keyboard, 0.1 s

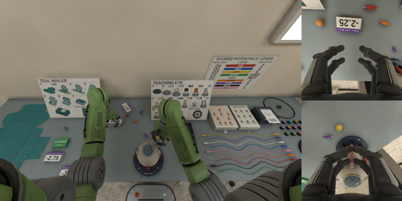R 49 641 254, -12 99 -12, 71 0 -70, 0, tips 19 -5 146, 18 8 146, -18 11 146, -18 -11 146. L -247 663 367, 0 100 0, 100 0 2, 36, tips 18 26 147, 18 -26 147, -18 -26 147, -18 26 146. Base. Head 0 50. Camera 788, 0 77 64, 100 0 0

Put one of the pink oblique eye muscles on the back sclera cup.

L> x1
